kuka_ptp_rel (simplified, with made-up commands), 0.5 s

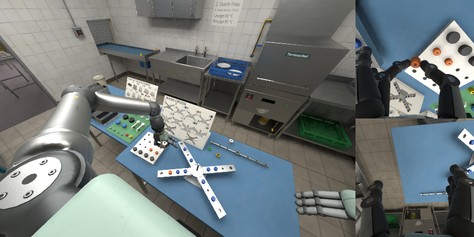R joints 139 62 -133 131 -78 17 62, 397 -322 335, 0 0 -100, 0 100 0, 126, tips 0 -75 145, 23 74 147, 0 74 147, -23 74 147. L joints 85 62 -112 104 -59 -7 75, 470 352 104, 5 -6 -100, -59 81 -8, 16, tips 0 19 144, 23 -85 142, 0 -15 146, -23 -85 143. Torso joints 914. Base. Head 30 43. Camera 127 42 785, 63 37 -69, 50 -86 0

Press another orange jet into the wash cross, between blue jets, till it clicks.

R: PTP_REL {A1 -0.09, A2 0.01, A3 -0.04, A4 0.06, A5 0.08, A6 -0.13, A7 0.06}
L: PTP_REL {A1 0.69, A2 -16.46, A3 3.03, A4 -0.93, A5 -4.25, A6 -0.75, A7 16.01}
L: GRIP(1.8)
L: SET_index({index_x 0.0, index_y 6.5, index_z 2.8})
SET_torso({t1 0.9})
